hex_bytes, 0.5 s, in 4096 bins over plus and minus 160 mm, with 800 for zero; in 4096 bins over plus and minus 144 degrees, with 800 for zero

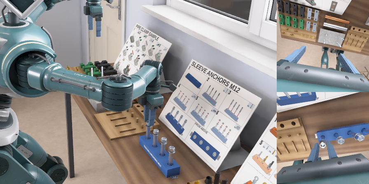R 64 674 1195, -1 100 0, 46 0 -89, 26. L -188 459 1645, 0 100 0, 40 0 -92, 110. Base. Camera 1547, 1 42 91, 100 -4 0

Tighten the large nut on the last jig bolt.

800800800801800861FFE800800800800800800000800800800
